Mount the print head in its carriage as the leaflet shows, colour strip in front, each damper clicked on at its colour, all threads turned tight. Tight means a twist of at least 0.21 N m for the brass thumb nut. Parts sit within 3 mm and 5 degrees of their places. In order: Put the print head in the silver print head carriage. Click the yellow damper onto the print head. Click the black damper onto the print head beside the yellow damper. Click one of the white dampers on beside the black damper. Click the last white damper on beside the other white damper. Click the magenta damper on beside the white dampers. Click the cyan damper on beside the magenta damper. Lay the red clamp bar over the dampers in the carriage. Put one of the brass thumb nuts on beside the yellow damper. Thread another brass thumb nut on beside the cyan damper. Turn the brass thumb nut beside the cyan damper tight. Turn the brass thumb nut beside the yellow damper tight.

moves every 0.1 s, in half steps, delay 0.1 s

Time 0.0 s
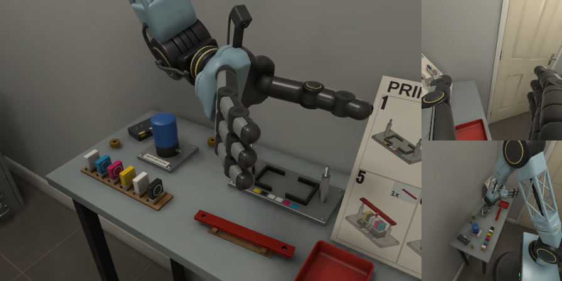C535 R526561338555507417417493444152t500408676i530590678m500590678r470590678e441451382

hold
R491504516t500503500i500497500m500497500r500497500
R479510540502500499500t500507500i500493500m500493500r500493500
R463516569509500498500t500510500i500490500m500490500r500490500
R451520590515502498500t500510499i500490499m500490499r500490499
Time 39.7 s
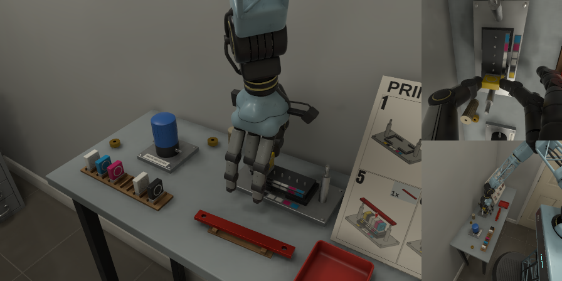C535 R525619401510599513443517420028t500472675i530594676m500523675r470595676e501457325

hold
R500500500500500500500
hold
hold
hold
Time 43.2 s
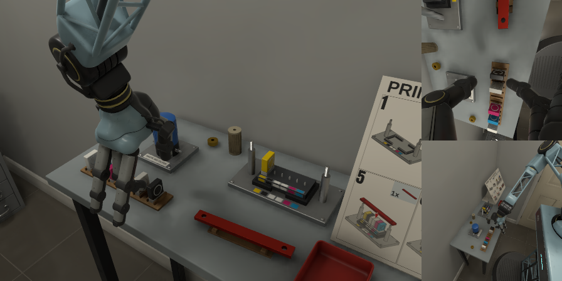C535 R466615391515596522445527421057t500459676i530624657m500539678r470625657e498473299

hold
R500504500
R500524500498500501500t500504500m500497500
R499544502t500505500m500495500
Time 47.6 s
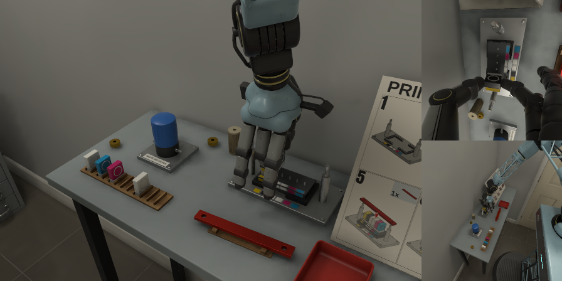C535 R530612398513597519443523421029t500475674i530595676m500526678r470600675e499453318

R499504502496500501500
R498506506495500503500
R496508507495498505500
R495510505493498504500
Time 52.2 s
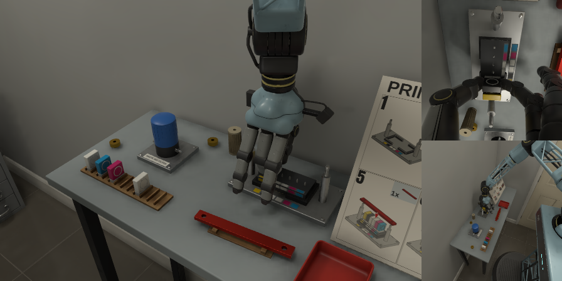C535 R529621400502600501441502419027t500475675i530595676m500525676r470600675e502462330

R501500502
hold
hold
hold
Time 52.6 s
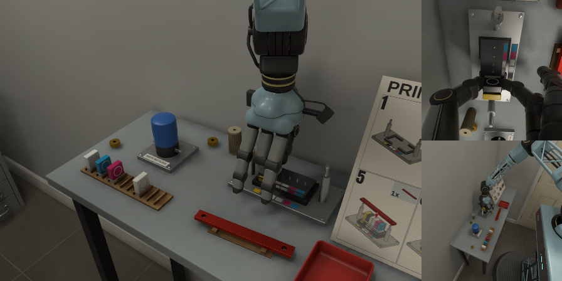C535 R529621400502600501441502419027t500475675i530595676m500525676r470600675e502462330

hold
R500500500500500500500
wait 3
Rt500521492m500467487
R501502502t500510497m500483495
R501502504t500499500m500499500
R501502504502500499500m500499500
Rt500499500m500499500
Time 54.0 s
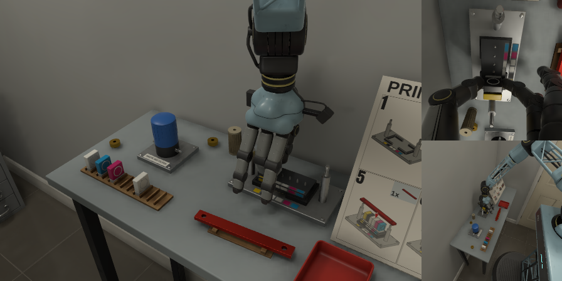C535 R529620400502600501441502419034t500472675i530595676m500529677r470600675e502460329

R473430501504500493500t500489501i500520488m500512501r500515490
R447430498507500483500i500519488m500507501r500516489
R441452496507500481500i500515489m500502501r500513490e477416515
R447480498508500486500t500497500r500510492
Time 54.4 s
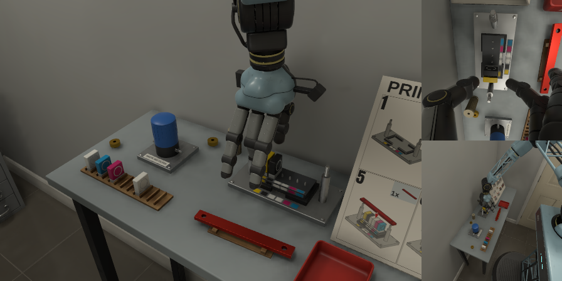C535 R522606400511599505442510419055t500462676i530616664m500539678r470617664e498442331

R453496498508500486500i500506495
R452498495508498486500m500499500e500512461
R449494499508498486500e505540427
R439496496509500484500i500501499r500501499e506558415
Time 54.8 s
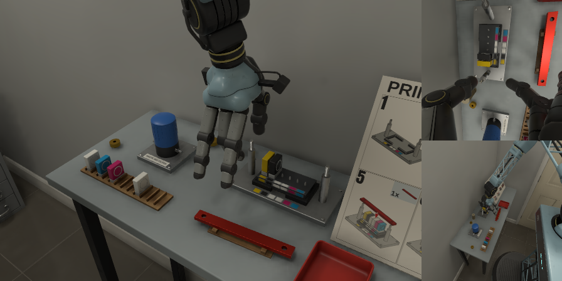C535 R510604399523597512445522420056t500460676i530624658m500538678r470624658e498444323

R426500497512500480500i500501499e505568421
R415500500511500482500e504566445
R400500502508498494500e505540483
R390506499500498508500
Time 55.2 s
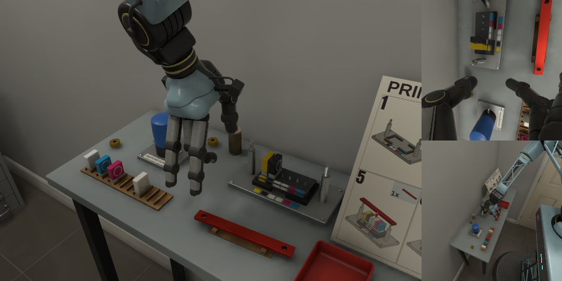C535 R496604399532593518448533421056t500459676i530624657m500538678r470625657e499455312

R386512500492498523500
R386516500487498534500
R392524500484498535500e508496569
R405534499483500531500e511514565
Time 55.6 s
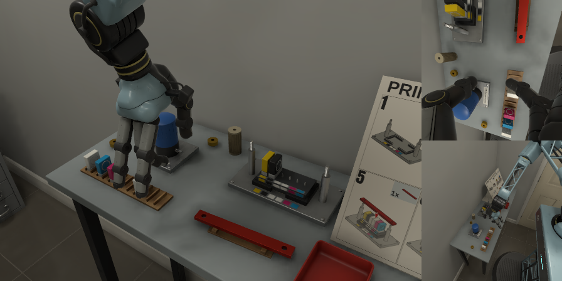C535 R471606398516598513445520419056t500459676i530624657m500538678r470625657e500455322

R434542501488500522500
R461542500492500512500
R482526499
hold
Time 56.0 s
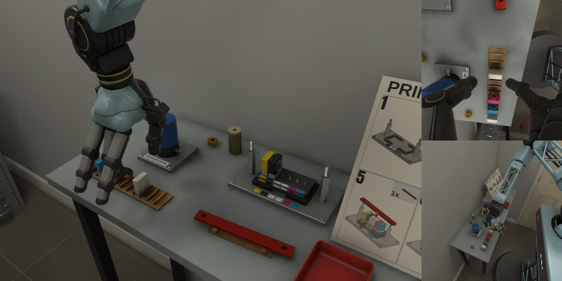C535 R458615398503600505443506418056t500459676i530624657m500538678r470625657e502462330

R500500500
hold
R500506500t500502500m500498500
R499524498t500505500m500495500
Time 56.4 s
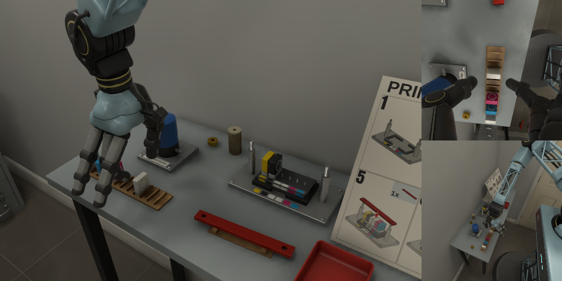C535 R458615398503600505443506418056t500459676i530624657m500538678r470625657e502462330

R499544498498498501500m500495500
R499546498t500505500m500495500
R498534499t500505500m500495500
R499516498t500505500m500495500
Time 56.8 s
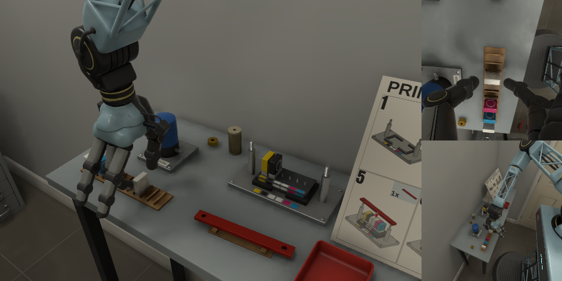C535 R458623398502600504444505418045t500464676i530624657m500533678r470625657e503470332

Rt500505500m500495500
Rt500505500m500495500
Rt500505500m500495500
R500500500t500505500m500495500
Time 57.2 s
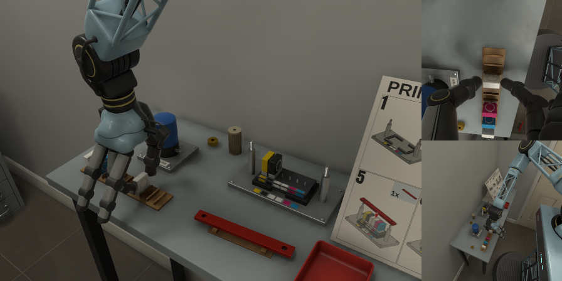C535 R457624397503600504444505418033t500470676i530624657m500526678r470625657e503470332

Rt500501500m500499500
Rt500509497i500497503m500485495r500496503
Rt500518493i500494505m500472488r500493506
Rt500524490i500493506m500463482r500492506
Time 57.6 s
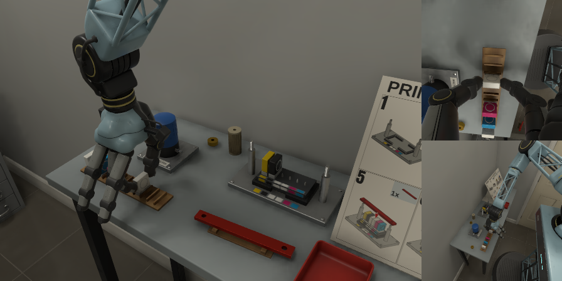C535 R458624397503600504444505418029t500472675i530622659m500524678r470621660e503470332

Ri500492506m500465483r500492506
Rt500523491i500492506m500464483r500492506
Ri500492506r500492505
R500496500i500492505r500492505
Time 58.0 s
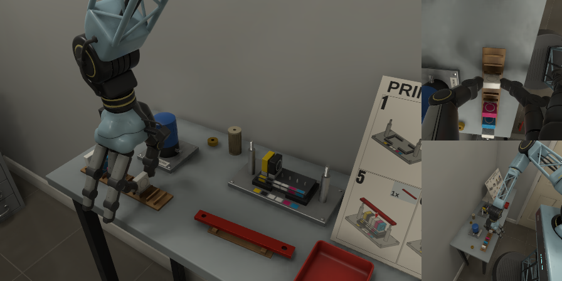C535 R458624397503600504444505418027t500473675i530611667m500524677r470610668e503470332

R500472500i500492505r500492505
R506446500501500498500i500492505r500492505e494448492
R535430499503500495500i500492505r500492504e488426476
R569428498507500489500i500492504r500491504e481418462
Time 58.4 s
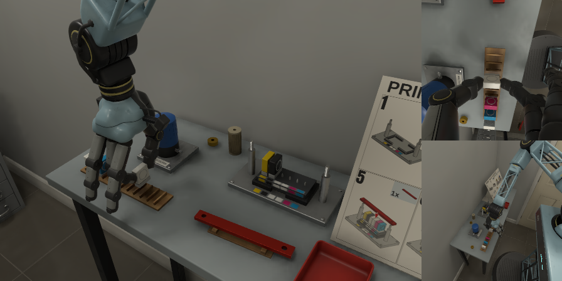C535 R461615398505600505444507418027t500473675i530603673m500524677r470602673e502460329

R592432496509502482500e480420453
R603438495511502476500i500495502r500496502e479438447
R605442495512502472500e479458438
R605444493510502472500e479466438
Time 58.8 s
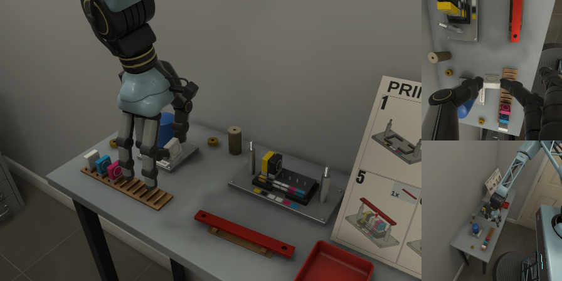C535 R482601397520597513445522419027t500473675i530596675m500524677r470595676e498446318

R607442496509502473500e479460455
R609442496506502479500e478450473
R609444496501502488500
R604446497499500498500
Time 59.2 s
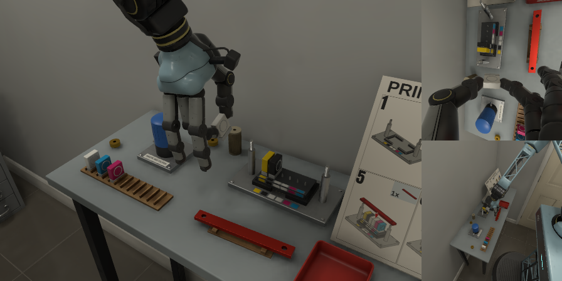C535 R509587396534593516448533421027t500473675i530596676m500524677r470595676e493434313

R587460499497500505500
R566478499495502509500e483446549
R560486500492502512500e488460551
R558492499494500513500e497486528
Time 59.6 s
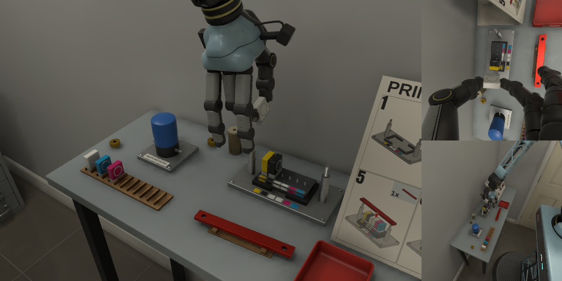C535 R522583396528595512446527420027t500473675i530596676m500524677r470595676e488422322

R552522500495500517500e518534503
R542558497492500521500e535574493
R537578500492500521500
R527592501494500523500e537590523
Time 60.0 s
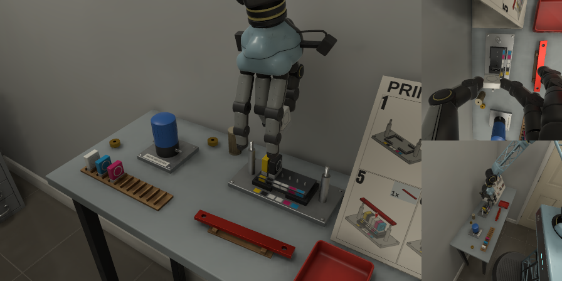C535 R532593396515599508443515419027t500473675i530596676m500524677r470595676e494434322

R515598500494500521500e533580548
R508586502496500514500e525566546
R504564501497500505500e517550529
R501534498e508526515
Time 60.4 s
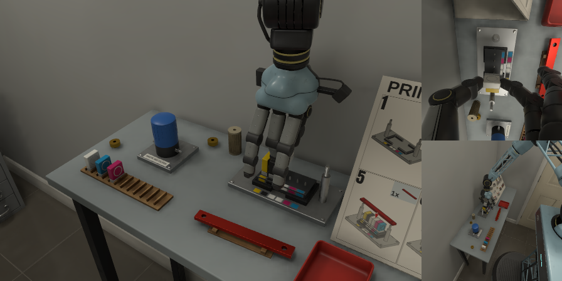C535 R534611396503600504441505419027t500473675i530596676m500524677r470595676e500450330

R498510499e503508505
Re499498502
hold
hold
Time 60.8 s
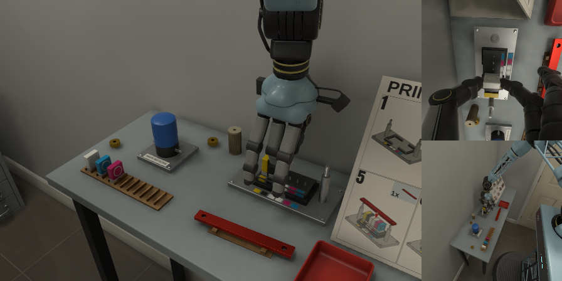C535 R534612396503600504441505419027t500473675i530596676m500524677r470595676e500451330

R498502501499500502500
R495508503499498502500
R495510503498498501500
R495510505498498501500
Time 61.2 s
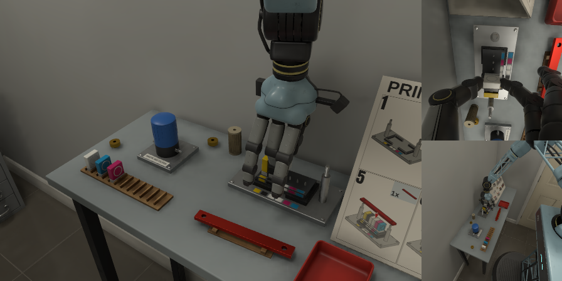C535 R533614396502600503442504418027t500473675i530596676m500524677r470595676e501452331

R495510505497498503500
R495510503
R500510500
R500510500
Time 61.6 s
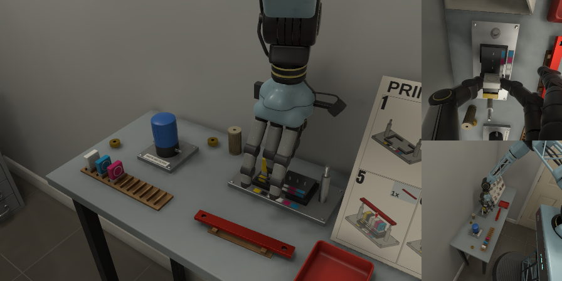C535 R532616397501600502443502418027t500473675i530596676m500524677r470595676e501455332

R500510500
R500510500
R500512500
R498512501
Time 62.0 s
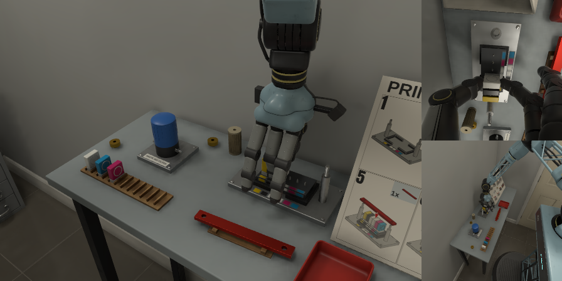C535 R532618397501600502443502418027t500474675i530596676m500524677r470595676e502456332

R498516501
R498520499
R498524499
R500500500
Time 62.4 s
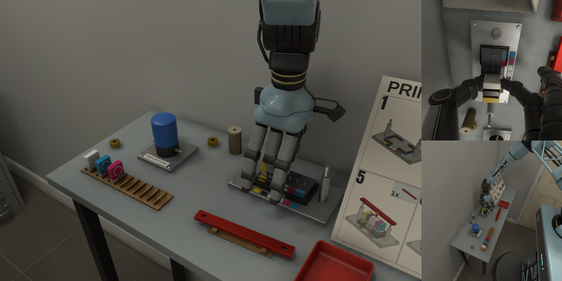C535 R532618397501600502443502418027t500474674i530596676m500525677r470595676e502457333

hold
hold
hold
hold
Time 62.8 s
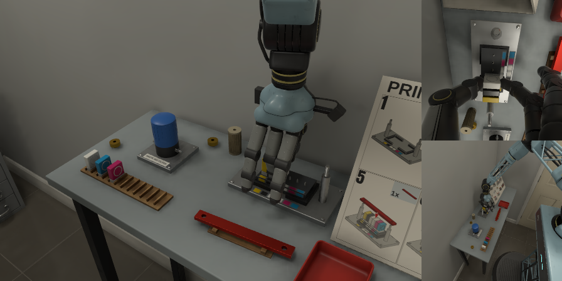C535 R532618397501600502443502418027t500474674i530596676m500524677r470595676e502456333

hold
R500500500
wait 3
Rt500516495m500473490
R498502499500502500500t500505499m500492498
Rt500499500m500500501
R498502499500500500500m500501500
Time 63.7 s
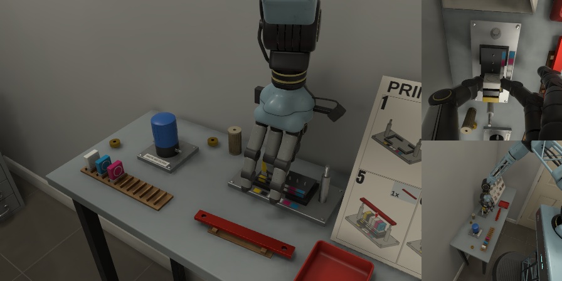C535 R532618397501600502442502418032t500472675i530596676m500526678r470595676e502456333

hold
R498498499t500500499m500500499
R498472501t500497500i500502499m500503500r500502499
R491446502501500498500t500492500i500512494m500508500r500512494
R460438510502500492500t500487501i500517491m500512500r500520489
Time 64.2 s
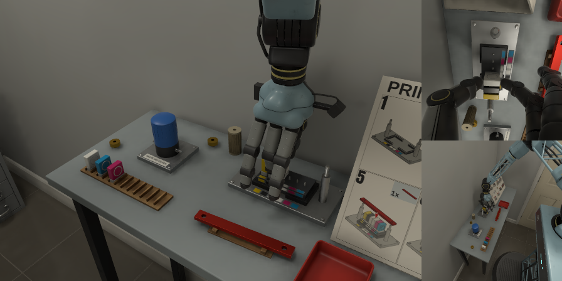C535 R531611397502600502442503418041t500467675i530602673m500531678r470602673e500451332

R425448517506500487500t500491501i500516490m500509500r500520488
R423466518506498487500i500516489r500516489
R441484513505498489500i500513490m500501500r500511492
R454494508505500491500r500507494e484466545
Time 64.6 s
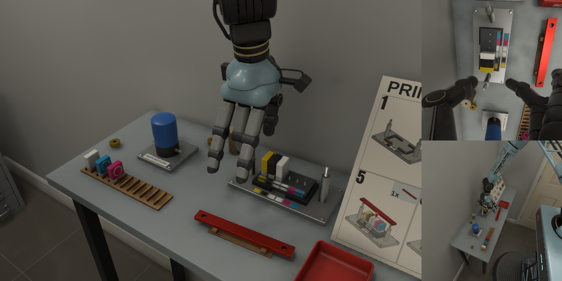C535 R517605400511599506444511418055t500460676i530621660m500538678r470621660e495433344

R455498506505500491500i500503497e494488515
R453496506505500491500i500503497e505510474
R450496509505500489500i500504496e513528443
R443498512508500488500r500501499e517542430
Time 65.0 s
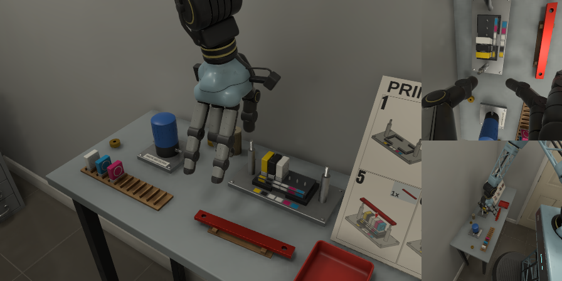C535 R507604402518598510445518419055t500460676i530621660m500538678r470624657e495434340

R432500515510500486500
R427498518512500485500
R411500522512500485500e517558467
R390502524513500489500e518566488
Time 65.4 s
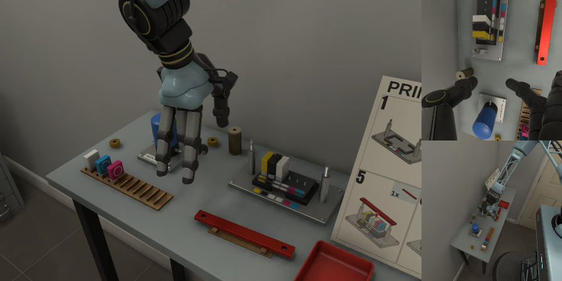C535 R492603405528594517447530421055t500460676i530621660m500538678r470625657e499445329

R376504529509498498500e517566505
R376506529505498505500e516556525
R378508529498498516500e511536551
R378508529492498523500
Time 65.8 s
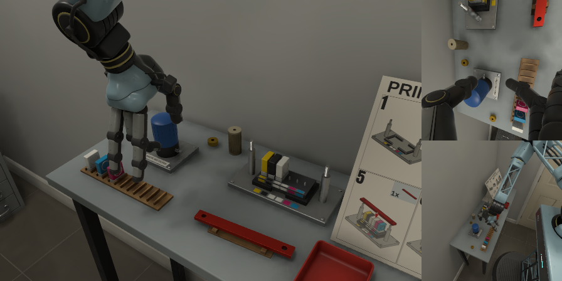C535 R465604411525595521447531421055t500460676i530621660m500538678r470625657e502457335

R378510531487498525500
R380514532483500524500
R384522531482500522500
R388530530483500518500e492548606
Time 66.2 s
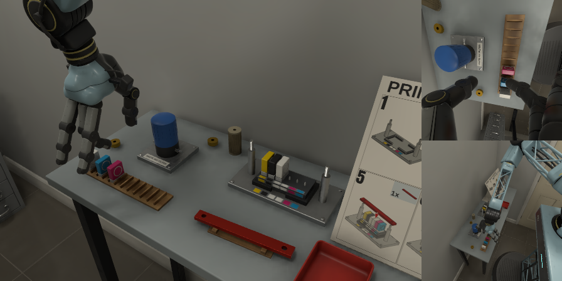C535 R436608418507599509443512418055t500460676i530621660m500538678r470625657e501462356

R409536521488498513500e493556581
R441540513494498507500e494558554
R471530507497500503500
R489514503
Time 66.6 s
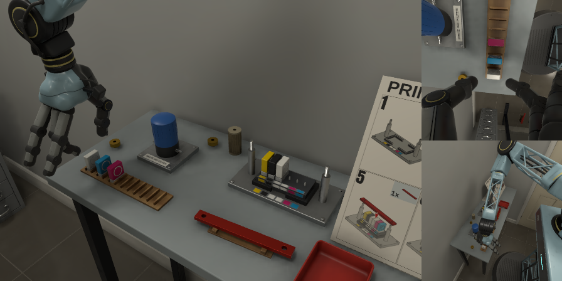C535 R425615420503600504443505418055t500460676i530621660m500538678r470625657e500473369

hold
hold
R501522498t500501500i500503497
R501544498499500498500t500504500m500496500
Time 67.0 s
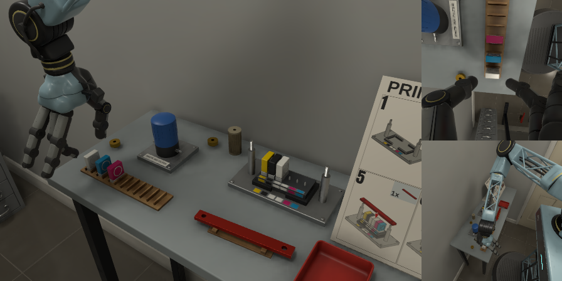C535 R425617420502600504443505418055t500460676i530621660m500538678r470625657e500475370

R500546500t500505500m500495500
R502534501t500505500
R500518500t500505500m500496500
Rt500505500m500496500
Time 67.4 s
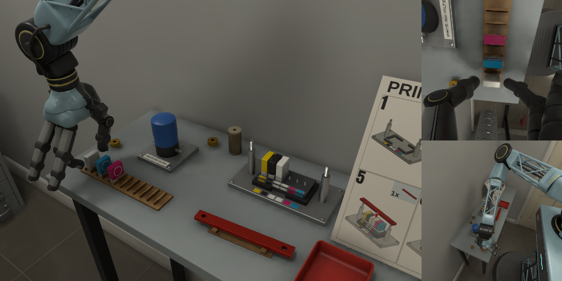C535 R425624420504600504443505418043t500466676i530620661m500533678r470625657e499482372

Rt500505500m500496500
Rt500505500m500496500
Rt500505500m500496500
Rt500505500m500496500
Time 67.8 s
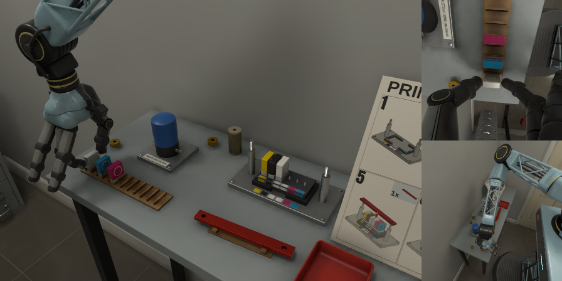C535 R425624420504600504443505418034t500471676i530620661m500528678r470625657e499482372

Rt500505500m500496500
Rt500503499m500494499r500499501
Rt500512496i500501499m500480493r500495504
Rt500520492i500497502m500467486r500493506
Rt500523490i500494505m500464483r500492506
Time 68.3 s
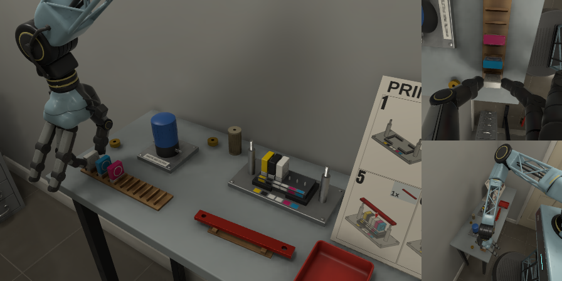C535 R425624420504600504443505418028t500474675i530618663m500525677r470621660e499482372

Rt500524490i500494505m500464484r500492506
R500496500i500496503r500492506
R500474500t500523491i500496503r500492505
R502446499r500492505
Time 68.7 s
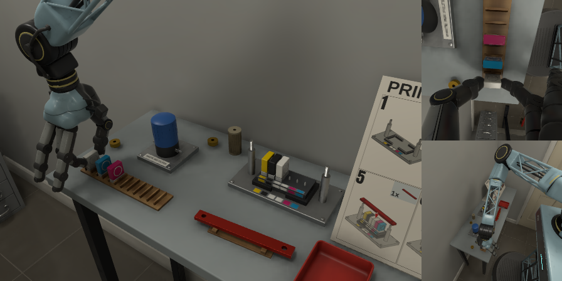C535 R425624420504600504443505418027t500475675i530611668m500525677r470612666e499480372

R516418496502500499500i500497502r500492505e507422467
R531402492507500498500r500492505
R554404484510500494500r500492504
R575416477513500489500r500492504
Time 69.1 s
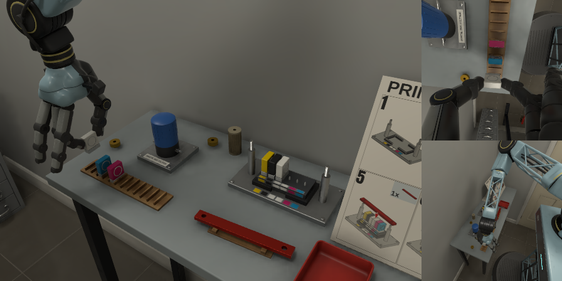C535 R429605419505600507443509418027t500475675i530608670m500525677r470603672e500460361

R592430475514500487500r500493503
R602442474512502485500e490422400
R607454473511502482500e487438403
R609462471510502480500e485450411
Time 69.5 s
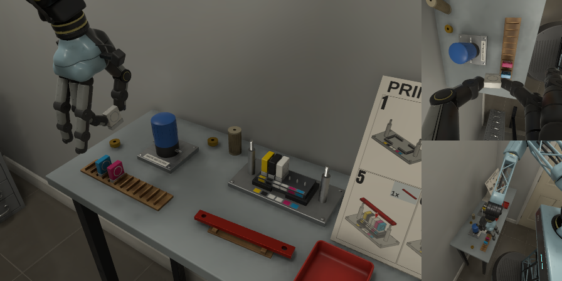C535 R450591414515597517444522420027t500475675i530608670m500525677r470595676e498443340

R610468470508500479500e482454423
R612470468505502481500
R614476469502502484500
R614480471499502489500
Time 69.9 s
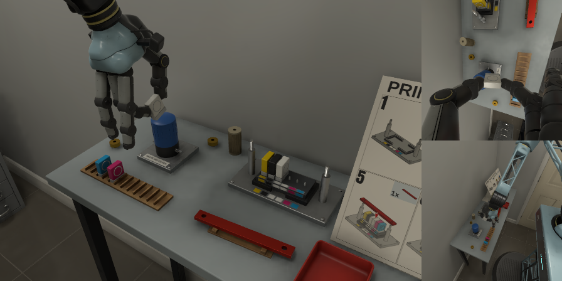C535 R474584408528594521447534422027t500475675i530608670m500525677r470595676e494432326

R614484471495502495500
R613488473492502500500
R609496473490502508500e475446524
R604500476491502512500e478452544
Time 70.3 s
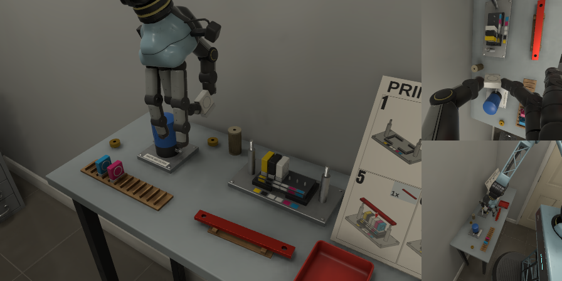C535 R501582401529594516447530421027t500475675i530608670m500525677r470595676e488420326

R591506479491500512500e485464554
R575512483492500512500e494482554
R566516487495500511500e505506528
R564520486495500511500e519536484
